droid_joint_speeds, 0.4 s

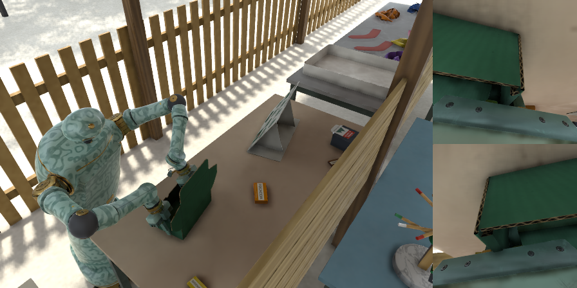R joints 128 26 -117 114 -133 84 -106, 570 -111 23, 43 -8 -90, 11 99 -3, 14. L joints 132 31 -123 114 -130 67 -116, 601 123 32, 49 -6 -87, 15 99 2, 15. Torso joints 139. Base. Camera 1064 -775 1178, -28 71 -65, 94 35 -3

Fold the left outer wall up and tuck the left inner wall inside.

[0.00, 0.00, 0.00, -0.01, 0.01, 0.00, -0.01, 0.87, -0.08, -0.03, -0.05, -0.02, -0.11, -0.03, 0.07, 0.90, -0.001, 0.000, 0.000, 0.000]
